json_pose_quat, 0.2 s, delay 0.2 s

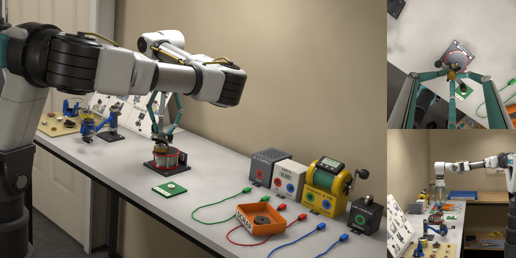R 580 -70 134, 0 0 -100, -8 -100 0, 24, tips 0 -19 200, 10 15 199, -14 11 199. Base. Camera -752 -937 715, 82 46 -33, 52 -85 9
{"arm": {"position": [0.580, -0.070, 0.134], "rotation": [0.002, -0.999, 0.040, 0.000], "gripper": 0.024, "thumb": [0.000, -0.019, 0.200], "index": [0.010, 0.015, 0.199], "middle": [-0.014, 0.011, 0.199]}, "base": [0.000, 0.000, 0.000]}

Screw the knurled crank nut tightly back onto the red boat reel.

{"arm": {"position": [0.576, -0.076, 0.187], "rotation": [0.004, -1.000, 0.013, -0.021], "gripper": 0.059, "thumb": [0.000, -0.039, 0.200], "index": [0.032, 0.020, 0.199], "middle": [-0.032, 0.019, 0.199]}}
